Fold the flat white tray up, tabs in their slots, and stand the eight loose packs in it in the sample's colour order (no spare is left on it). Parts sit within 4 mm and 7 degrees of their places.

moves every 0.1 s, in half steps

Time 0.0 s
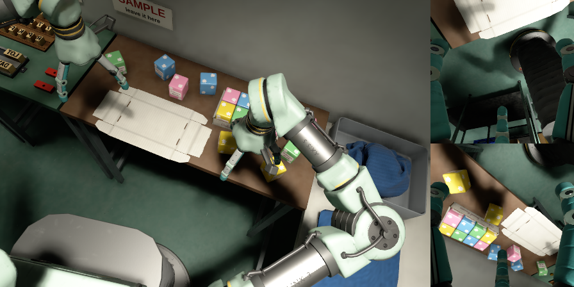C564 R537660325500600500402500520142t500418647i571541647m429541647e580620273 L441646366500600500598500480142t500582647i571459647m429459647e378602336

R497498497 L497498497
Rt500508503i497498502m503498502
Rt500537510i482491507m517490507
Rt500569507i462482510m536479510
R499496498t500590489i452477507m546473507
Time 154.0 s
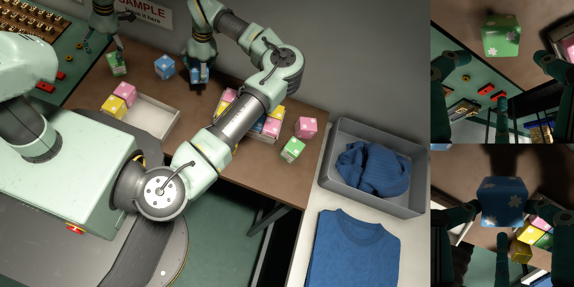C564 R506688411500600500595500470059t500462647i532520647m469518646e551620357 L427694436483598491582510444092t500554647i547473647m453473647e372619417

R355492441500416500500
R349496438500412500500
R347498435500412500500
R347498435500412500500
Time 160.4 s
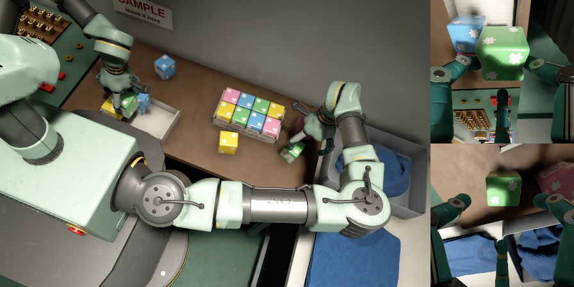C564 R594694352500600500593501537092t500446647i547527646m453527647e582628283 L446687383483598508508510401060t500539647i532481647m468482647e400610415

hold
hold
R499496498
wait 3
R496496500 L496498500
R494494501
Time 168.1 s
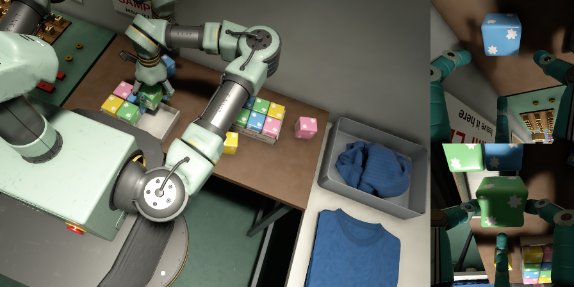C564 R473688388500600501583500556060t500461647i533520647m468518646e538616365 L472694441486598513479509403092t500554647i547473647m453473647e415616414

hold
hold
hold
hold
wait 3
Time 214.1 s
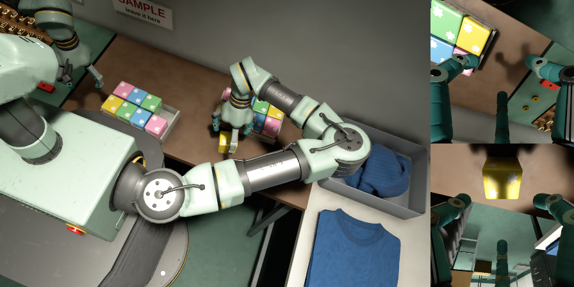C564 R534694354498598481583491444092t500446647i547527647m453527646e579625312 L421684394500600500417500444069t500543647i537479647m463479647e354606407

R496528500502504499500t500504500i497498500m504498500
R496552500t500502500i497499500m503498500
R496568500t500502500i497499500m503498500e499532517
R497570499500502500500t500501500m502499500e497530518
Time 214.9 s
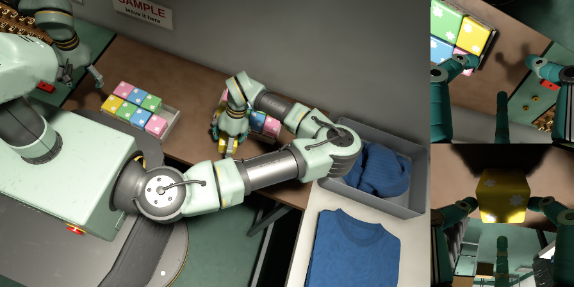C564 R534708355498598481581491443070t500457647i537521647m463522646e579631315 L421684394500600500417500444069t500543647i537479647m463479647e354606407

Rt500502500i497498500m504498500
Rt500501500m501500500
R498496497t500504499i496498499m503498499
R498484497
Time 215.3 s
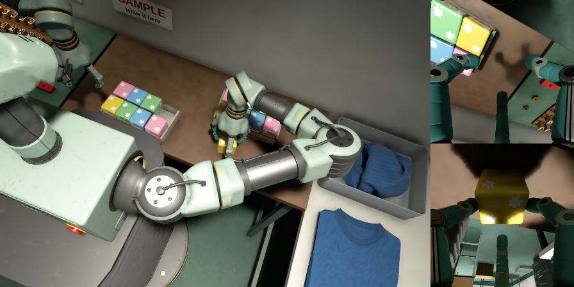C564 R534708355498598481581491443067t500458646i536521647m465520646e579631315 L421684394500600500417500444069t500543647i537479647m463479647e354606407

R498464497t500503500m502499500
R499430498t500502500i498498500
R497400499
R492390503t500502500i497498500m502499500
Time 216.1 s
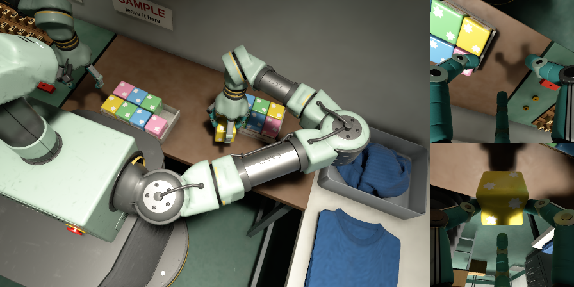C564 R529687358500598481587491452061t500461647i533520646m467519646e577620317 L421684394500600500417500444069t500543647i537479647m463479647e354606407

R388482562499416498500t500502500
R370492571500406500500
R362496576500402500500
R359496576500400500500
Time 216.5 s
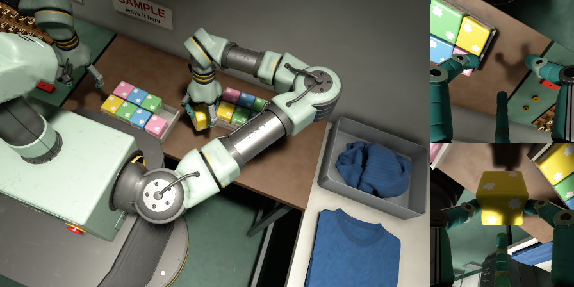C564 R511686369509598483599490497060t500462647i533520647m468518646e566615339 L420684394500600500417500444069t500543647i537479647m463479647e354606407

R359498576500400500500
R367498571500402500500
R379500563501410502500
R407506548501430502500
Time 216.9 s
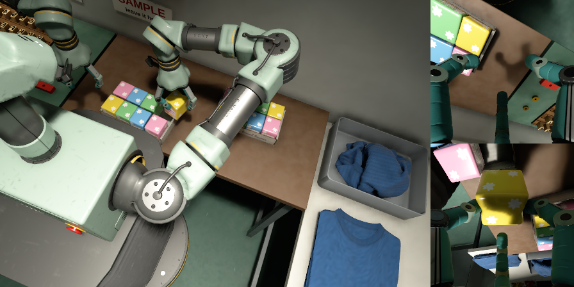C564 R492686380516598489589490544059t500462647i533520647m468518646e547611358 L420684394500600500417500444069t500543647i537479647m463479647e354606407

R436510533501456502500
R464508518
R484506508501490502500
hold
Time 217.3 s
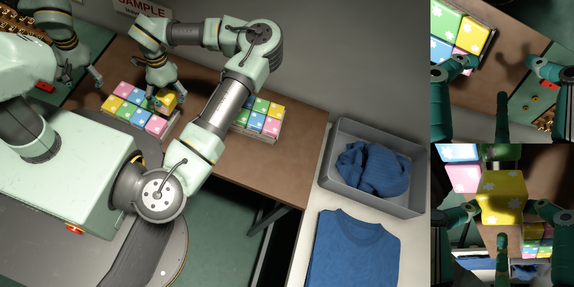C564 R485687383517598492582490556059t500462647i533520647m468518646e538611364 L420684394500600500417500444069t500543647i537479647m463479647e354606407

hold
hold
Ri499499500
hold
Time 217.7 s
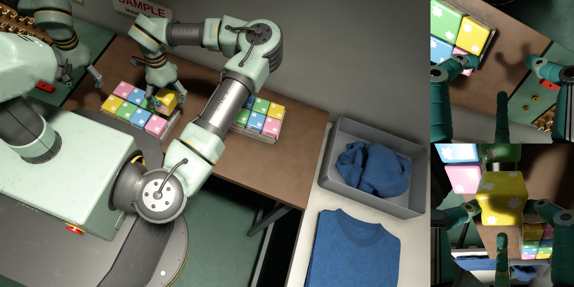C564 R485687384517598492582490557060t500462647i533520647m468518646e538611364 L420684394500600500417500444069t500543647i537479647m463479647e354606407

R502496496
R504496495
R506496494
hold
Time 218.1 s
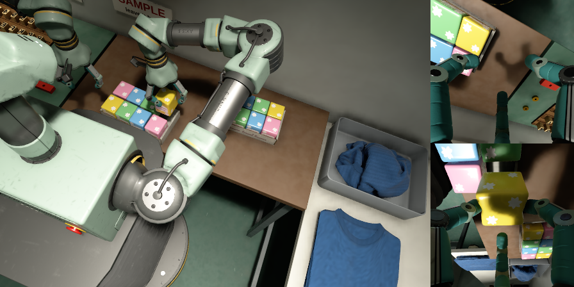C564 R485687383517598492582490557060t500462647i533520647m468518646e538611364 L420684394500600500417500444069t500543647i537479647m463479647e354606407

R504496495
hold
hold
hold
R497502499500504500500
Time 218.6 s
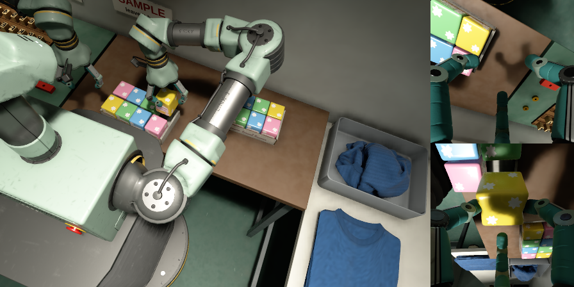C564 R486687383517598492582490557060t500462647i533520647m468518646e539611363 L420684394500600500417500444069t500543647i537479647m463479647e354606407

R493508500501508502500
R493520500
R494528499501506502500
R495534496
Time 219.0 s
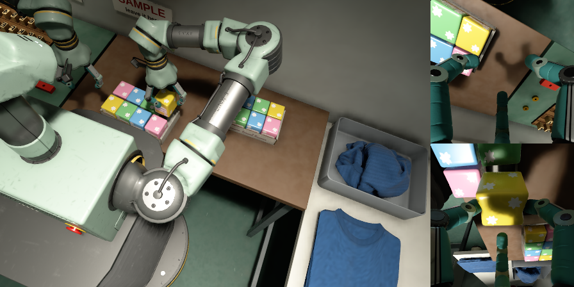C564 R485690384516598492584491554060t500462647i533520647m468518646e538613364 L420684394500600500417500444069t500543647i537479647m463479647e354606407

R494536494
R494534494
R495532496
R498530497
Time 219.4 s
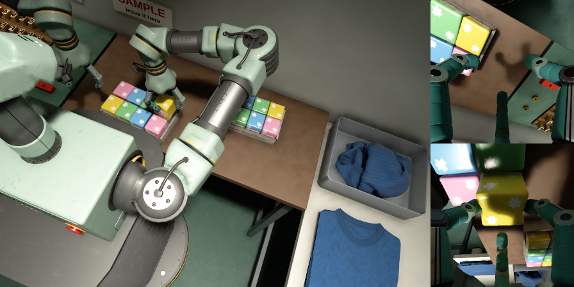C564 R484695383516598492584491553060t500462647i533520647m468518646e538617366 L420684394500600500417500444069t500543647i537479647m463479647e354606407

R500528496
R502530496
R504532495
R505532497
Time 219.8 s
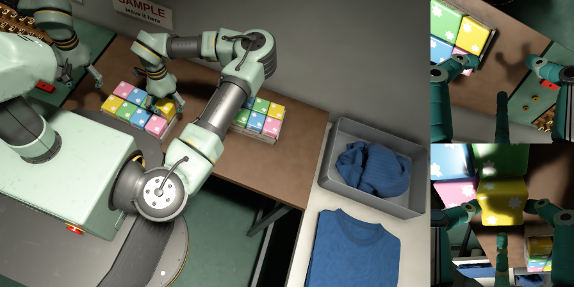C564 R484700383516598492584491554060t500462647i533520647m468518646e538620367 L420684394500600500417500444069t500543647i537479647m463479647e354606407

R503530498
R502524499
R501520497
R502510496t500499500i500499500m498501501
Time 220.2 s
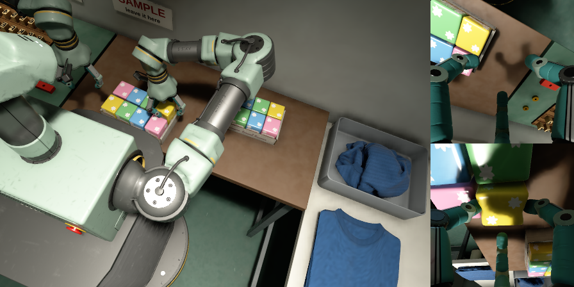C564 R484704383516598492584491554060t500462647i533520647m468518646e538623367 L420684394500600500417500444069t500543647i537479647m463479647e354606407

R504504495t500497500i503501500m496502501
Rt500495500i504502500m495503501
R505496497t500496500i504501500m496503500
R506488499t500497500
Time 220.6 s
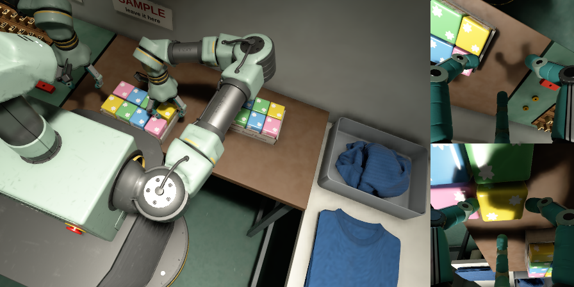C564 R485704383516598492584491554069t500457647i537522647m463521647e538623367 L420684394500600500417500444069t500543647i537479647m463479647e354606407

R506478501t500498500
R510474513
R515476524
R514490527
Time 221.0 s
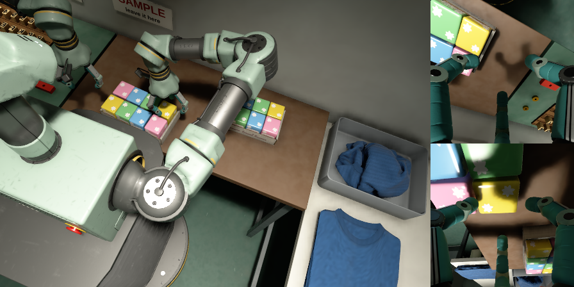C564 R486702384516598492584491554071t500456647i538521647m463522647e539621366 L420684394500600500417500444069t500543647i537479647m463479647e354606407

R513504520
R508514514
R506518506
R505514504
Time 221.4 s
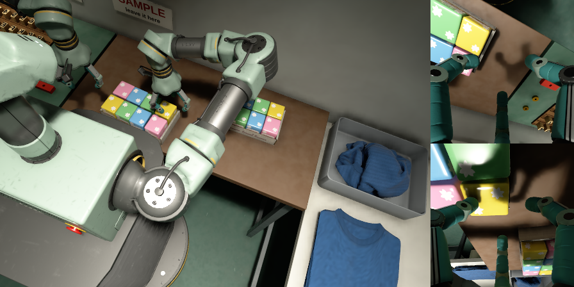C564 R487703388516598491584491554071t500456647i538521647m463522647e539622366 L420684394500600500417500444069t500543647i537479647m463479647e354606407

R505508504
R504502507
R505498508t500501500
R503496505
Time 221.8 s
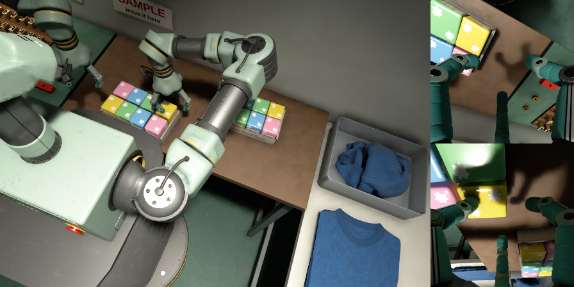C564 R488704389516598492584491554071t500456647i538521647m463522647e539622366 L420684394500600500417500444069t500543647i537479647m463479647e354606407

R503490501
R501478497
R501466497
R501468497
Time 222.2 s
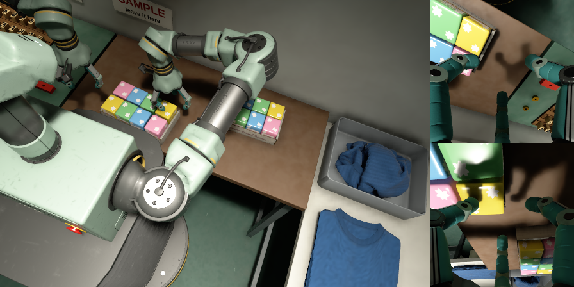C564 R488701389516598492584491554071t500457647i538521647m463522647e539621366 L420684394500600500417500444069t500543647i537479647m463479647e354606407

hold
hold
hold
hold
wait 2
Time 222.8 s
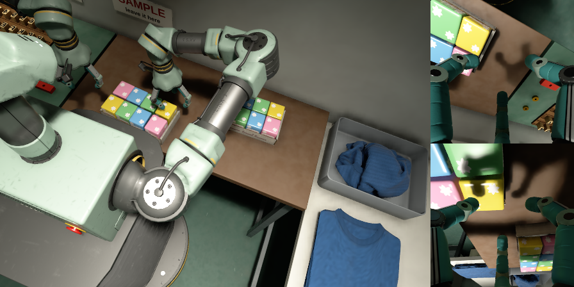C564 R488700389516598492584491554071t500457647i538521647m463522647e539619366 L420684394500600500417500444069t500543647i537479647m463479647e354606407

hold
hold
R499500498
hold
hold
R501498497
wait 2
R500480496501500502500
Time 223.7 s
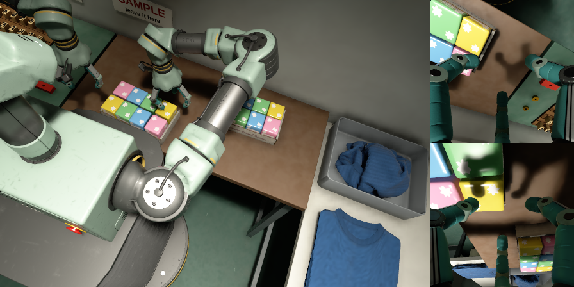C564 R488700389516598492584491554071t500457647i538521647m463522647e539619366 L420684394500600500417500444069t500543647i537479647m463479647e354606407

R497460495502500503500t500496500i503502500m496502500
R481426495504500507500t500490500i508505500m491505500
R460400496507500512500t500491500m492504500
R432386497510500520500
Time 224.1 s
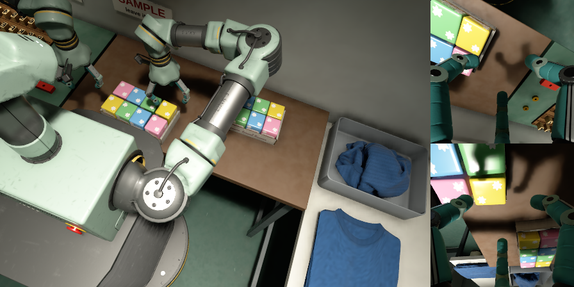C564 R484690389512599494584493553087t500448647i544525647m455526647e539615365 L420684394500600500417500444069t500543647i537479647m463479647e354606407

R415386499512500523500
R418406501512500523500
R434428501509500518500
R460456499
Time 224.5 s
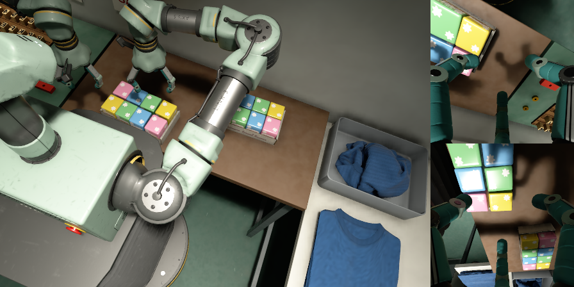C564 R473676390502600500585499553089t500447647i545526647m454526647e536608364 L420684394500600500417500444069t500543647i537479647m463479647e354606407

hold
hold
R498494497501500502500
hold
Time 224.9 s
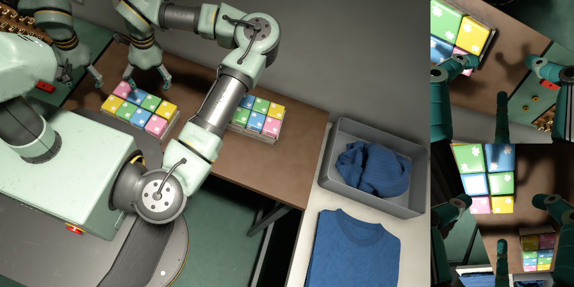C564 R471675390500600500585500553089t500447647i545526647m454526647e535607364 L420684394500600500417500444069t500543647i537479647m463479647e354606407

hold
hold
hold
hold
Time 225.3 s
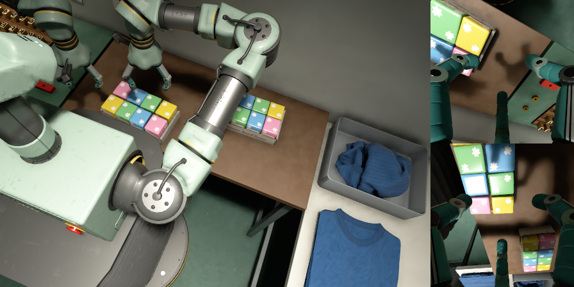C564 R471675390500600500585500553089t500447647i545526647m454526647e536607364 L420684394500600500417500444069t500543647i537479647m463479647e354606407

hold
hold
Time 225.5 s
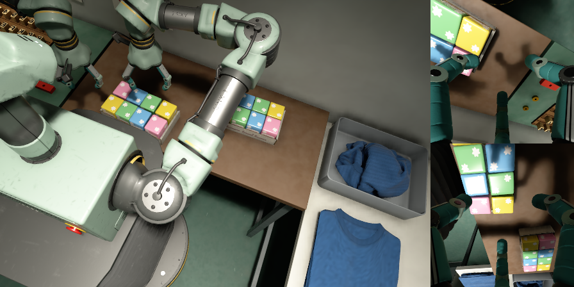C564 R471675390500600500585500553089t500447647i545526647m454526647e536607364 L420684394500600500417500444069t500543647i537479647m463479647e354606407

R502498496
done
